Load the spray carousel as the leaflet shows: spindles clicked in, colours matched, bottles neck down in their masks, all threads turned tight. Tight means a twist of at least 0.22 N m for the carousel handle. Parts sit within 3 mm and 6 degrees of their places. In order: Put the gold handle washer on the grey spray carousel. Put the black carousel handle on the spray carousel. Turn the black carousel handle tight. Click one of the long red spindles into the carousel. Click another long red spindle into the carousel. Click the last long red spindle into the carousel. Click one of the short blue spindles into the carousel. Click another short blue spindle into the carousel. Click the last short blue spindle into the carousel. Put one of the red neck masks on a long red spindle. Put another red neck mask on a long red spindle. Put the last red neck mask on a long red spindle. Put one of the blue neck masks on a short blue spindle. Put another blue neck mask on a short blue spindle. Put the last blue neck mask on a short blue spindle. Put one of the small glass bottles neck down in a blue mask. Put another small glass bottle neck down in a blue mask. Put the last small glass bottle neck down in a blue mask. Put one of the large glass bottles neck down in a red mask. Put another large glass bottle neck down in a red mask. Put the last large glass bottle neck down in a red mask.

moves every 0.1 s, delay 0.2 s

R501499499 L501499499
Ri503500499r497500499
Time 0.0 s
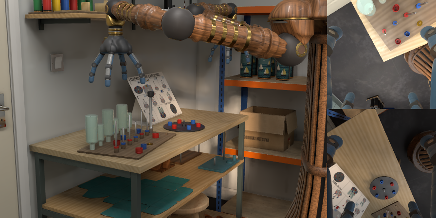C510 R593542885500600500479500402195t500390679i609500679m500609679r391500679e538480798 L450549694500600500521500598195t500610679i610500679m500390679r390500679e512494610

Ri513500494r487500494
Ri523500489r477500489
Ri526500486r474500486
Ri521500486r479500486
Ri515500489r485500489
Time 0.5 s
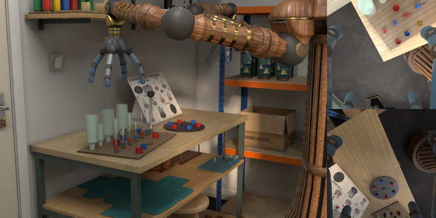C510 R593542885500600500479500402195t500390679i631500669m500609679r369500669e538480798 L450549694500600500521500598195t500610679i610500679m500390679r390500679e512494610

hold
hold
Rt500501500 L502499499
R500500497t500506500i501500499m500494500r499500499 L505500495
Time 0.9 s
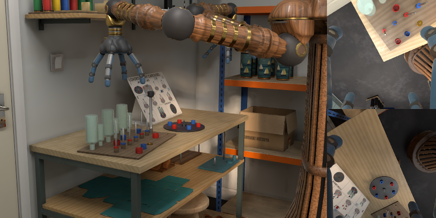C510 R593542885500600500479500402195t500390679i645500658m500609679r355500658e538480798 L450549694500600500521500598195t500610679i610500679m500390679r390500679e512494610

R499500495t500511500m500489500 L508500489
R497500491t500511500m500489500 L514500480
R495500486t500509500m500489500 L519501472
R494500482t500506500m500489500 L524502464e516502466
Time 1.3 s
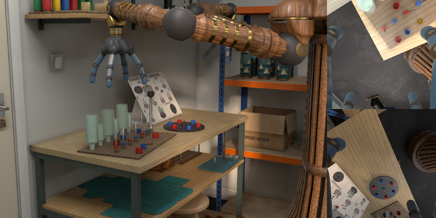C510 R592543883500600500479500402178t500401679i646500657m500599679r354500657e538480796 L454550689500600500521500598195t500610679i610500679m500390679r390500679e514494605

R493500481t500505500m500489500 L528501459e521501461
R492501480t500505500m500489500 L530501457e523504460
R491501480t500507500m500489500 L530502457e525505461
R491502481t500508500m500489500 L530502458e527504463
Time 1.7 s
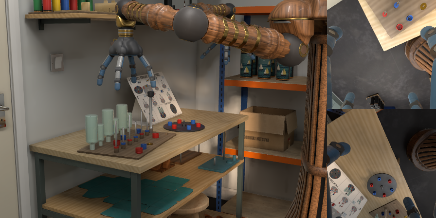C510 R589543875500600500479500402157t500409679i646500657m500586679r354500657e535481787 L465551672499600500521500598195t500610679i610500679m500390679r390500679e524495587

R492502482t500508500m500489500 L530501458e529505464
R492502481t500508500m500489500 L530501458e530505466
R492501482t500508500m500489500 L530502458e532506467
R493502484t500508500m500488500 L530502458e534505469
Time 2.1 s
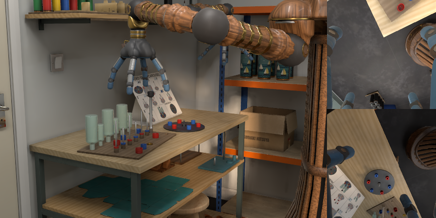C510 R584544866500600500479500402134t500419679i646500657m500573679r354500657e534483777 L478552654499600500521500598195t500610679i610500679m500390679r390500679e538496569

R494502487t500508500m500488500 L530502458
R497501491t500508500m500488500 L530501459
R499500495t500511500m500487500 L529501460
R500500499t500512500m500487500 L526501465
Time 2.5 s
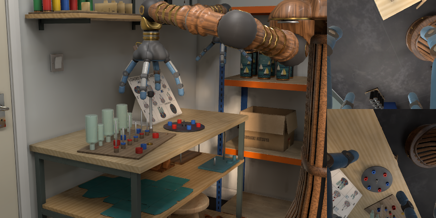C510 R581545860500600500479500402110t500429679i646500657m500559679r354500657e533484770 L490553635499600500521500598195t500610679i610500679m500390679r390500679e556499555

Rt500512500m500494500 L522501471
Rt500513499m500494498 L516501480e520502490
Rt500513499 L510500488e511500495
Rt500503499m500495499 L505499495e503499499
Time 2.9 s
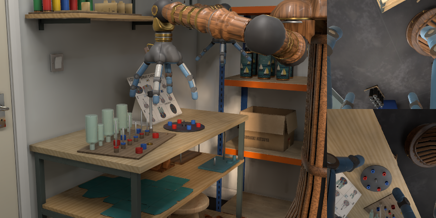C510 R581545859500600500479500402083t500444679i646500657m500548679r354500657e533484769 L500554622500600500521500598195t500610679i610500679m500390679r390500679e570502547

Rt500510497i495500504m500482494r505500504
Rt500503501i499500500m500499500r501500500
Rt500502501i501500499m500504501r499500499
Rt500500501
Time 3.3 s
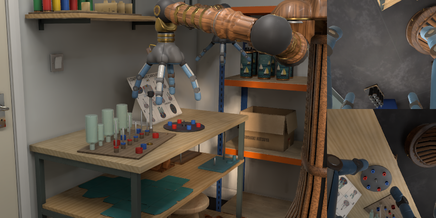C510 R581545860500600500479500402061t500455677i643500660m500536675r357500660e533484769 L501554620500600500521500598195t500610679i610500679m500390679r390500679e572502546

Rt500501499
R502500501 L502499501
R503500501 L503498502
hold
hold
